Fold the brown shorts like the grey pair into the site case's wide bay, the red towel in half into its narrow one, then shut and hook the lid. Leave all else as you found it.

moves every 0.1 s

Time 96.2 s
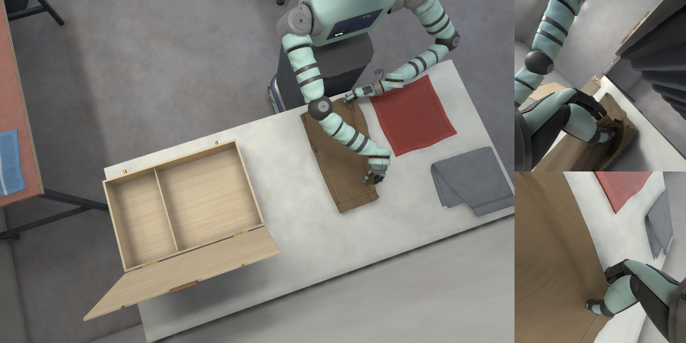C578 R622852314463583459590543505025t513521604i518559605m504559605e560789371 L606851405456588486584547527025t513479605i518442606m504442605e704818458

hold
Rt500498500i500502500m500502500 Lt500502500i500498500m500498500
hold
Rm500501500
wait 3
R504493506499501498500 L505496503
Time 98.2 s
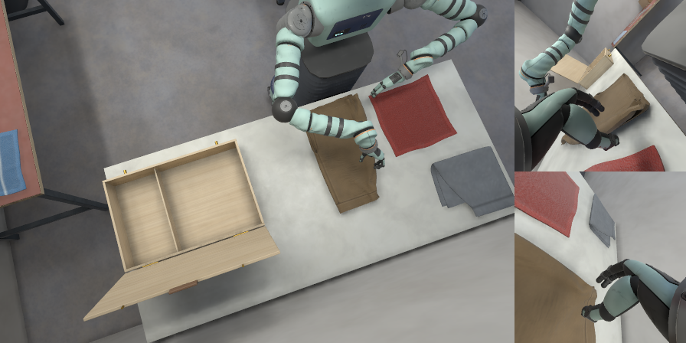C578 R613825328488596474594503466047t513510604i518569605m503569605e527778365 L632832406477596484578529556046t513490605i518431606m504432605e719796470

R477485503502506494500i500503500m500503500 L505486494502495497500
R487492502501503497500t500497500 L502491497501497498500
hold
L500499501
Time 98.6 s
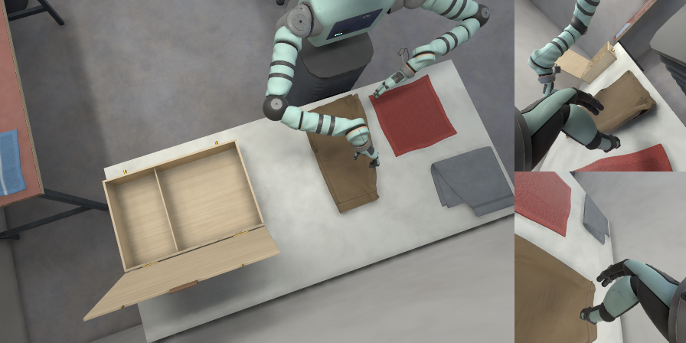C578 R608822328490597476593500462052t513507604i518572605m503572605e519776366 L633829404480597484576526560052t513493605i518429606m504428605e719793468

hold
hold
hold
R494498501501503499500t500499500i500501500m500501500 L499499495501497499500t500501500i500499500m500499500
R489499501502506498500t500497500i500503500m500503500 L500499488502493499500t500503500i500497500m500497500
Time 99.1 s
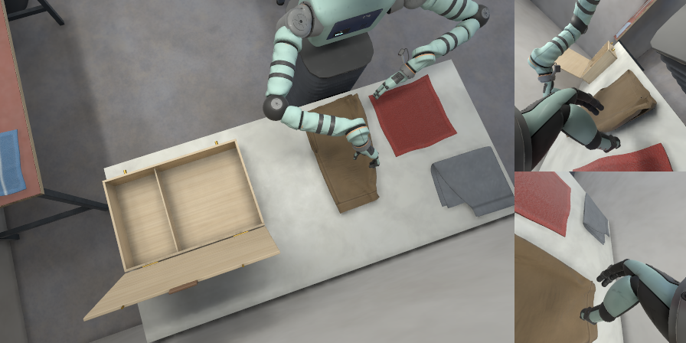C578 R607822329490597477592500461053t513507604i518572605m503572605e519776366 L634830404480597484575525561053t513493605i518428606m504428605e719794467

R483500501502508498500 L499498482502490499500
R479500502503510498500 L498498477502486499500t500503500i500497500m500497500
R478501503504511497500t500497500i500503500m500502500 L498499476503485498500t500503500i500497500m500497500
R480501503503511497500m500503500 L498499476503485498500t500504500i500496500m500496500
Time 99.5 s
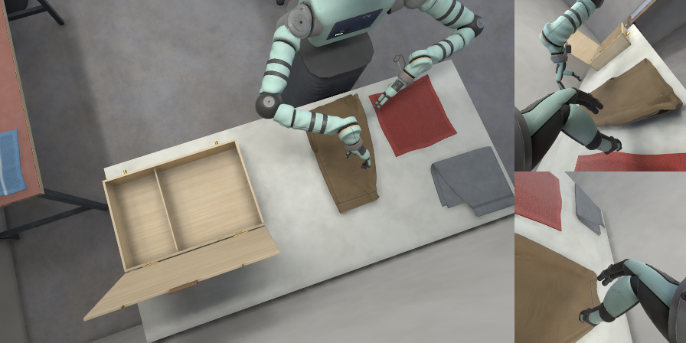C578 R600823329491598482586499450058t513504605i518574605m503575605e512776368 L633830395484598485564522573059t513496605i518425606m504425605e715799459

R481502503503511497500t500497500i500503500m500503500 L497499476503485498500
R481503504504512497500t500497500i500502500m500503500 L496499477503485498500t500504500i500497500m500497500
R481504504504512497500t500497500i500503500m500503500 L495499477503485498500
R482505504503511497500t500497500i500503500 L495500478502485498500t500503500i500497500m500497500
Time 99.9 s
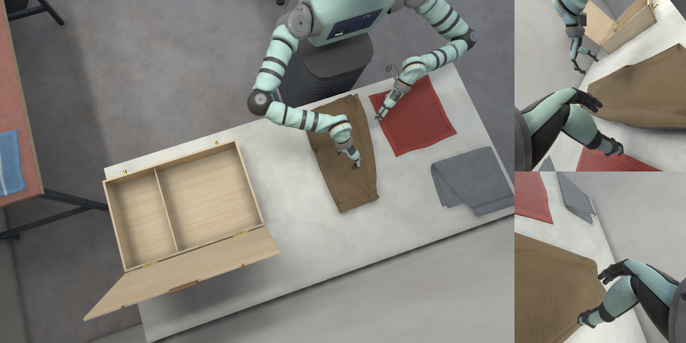C578 R591825331494599489574498433066t513500605i518578606m503579605e505776371 L632830383491599488544515589068t513501605i518421606m504421605e709803447

R484506505503511497500t500497500i500503500m500503500 L495500479502485498500
R485507505504511497500t500497500i500503500m500503500 L494500479503485498500t500503500i500497500m500496500
R485507505504511497500t500497500i500503500m500504500 L494501479503485498500
R485507506504512498500 L494501480503485498500t500503500i500497500m500496500
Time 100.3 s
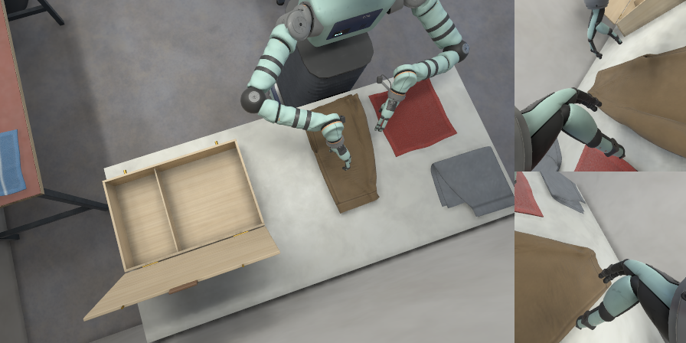C578 R584828333497600495562498421074t512496604i518583606m503582605e499777374 L630831373496600491523509597075t512505605i518417606m504417605e701804435

R487508506503512498500t500497500i500503500m500503500 L493501480503485498500
R488510506503511497500m500503500 L493502481503485498500t500503499i500497499m500497500
R489514507502509498500t500497499i500503499m500503500 L492508482502485499500
R490520508501508500500t500498499m500503500 L491516482502485500500t500503499i500497499m500497500
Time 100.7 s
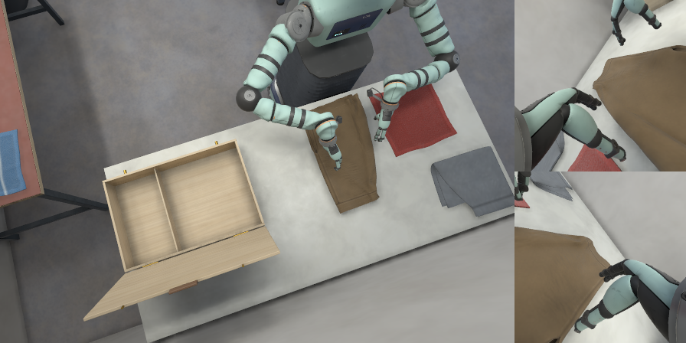C578 R578834335500600500548500412080t512493604i518586605m503586605e496779376 L626834364500600496500504600080t512507604i518416606m503414605e691805426

R491527508500508500500t500497499i500502499m500503500 L490526482502485500500
R492531508500508500500e500516503 L490532483502485500500
R493527507500506500500t501498500i500505499m500502500 L492530488502488500500t501502500i500497499m500498500
R496519505499504500500 L494521492501492501500
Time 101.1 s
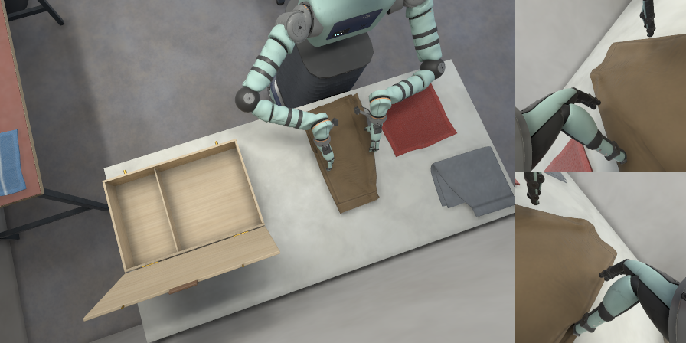C578 R575846338501600500538500408081t512490603i518584606m503589605e495786378 L622845357501600500480500598081t512509604i518413605m503412605e679811422

R499509504 L497510497500496501500t500501500m500499500
R500501502500501501500 L500502500
L501499501499500500500
R501498501500500500500
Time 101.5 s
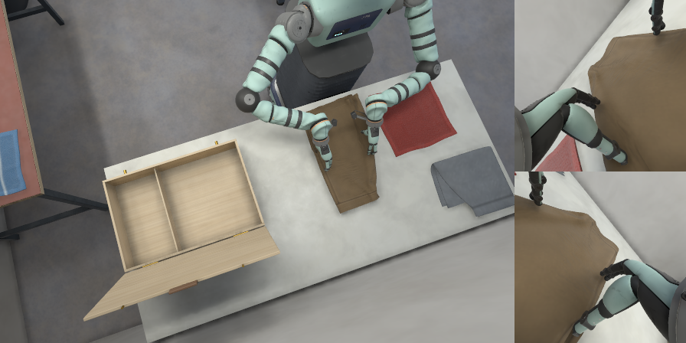C578 R574850339500600500535500407081t513490603i518589604m503589605e495787378 L621850355500600500475500597081t513510603i518411604m503410605e677812421

hold
R501500501 L500500501
R502502502500501500500 L500503501500499500500
R503505502 L500505501
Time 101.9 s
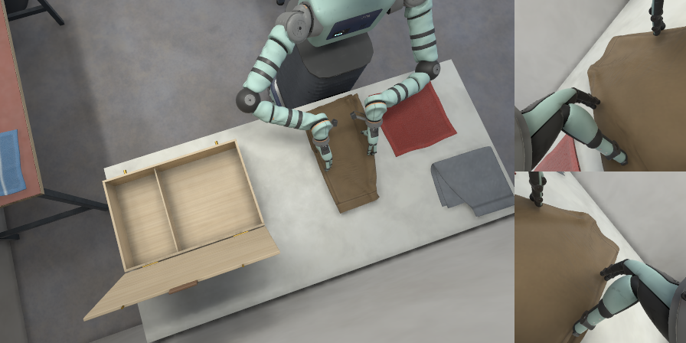C578 R575851339500600500535500406081t513490603i518589604m503589605e495788378 L621851355500600500474500596081t513511603i518411604m503410605e676813421

R504507502500501500500 L500506501500499500500
R504507502500502500500 L500507502500498500500
R504507502 L500508502
R503505503499501500500 L500506501500499500500
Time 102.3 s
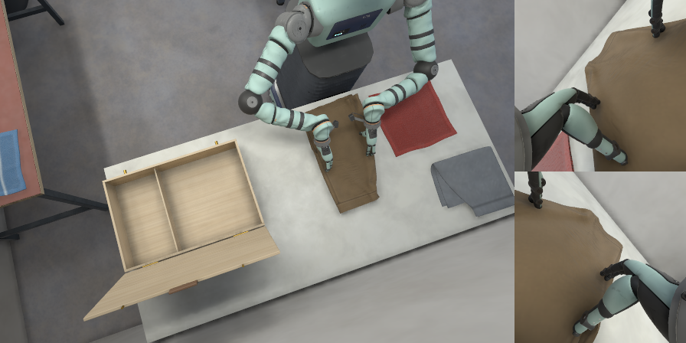C578 R576855339500600500533500406081t513490603i518589604m503589605e497791378 L621855355500600500472500596081t513511603i518411604m503410605e675814422

R502503502 L500503501
L500501501
hold
hold
R501499501t499500500
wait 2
L501498501
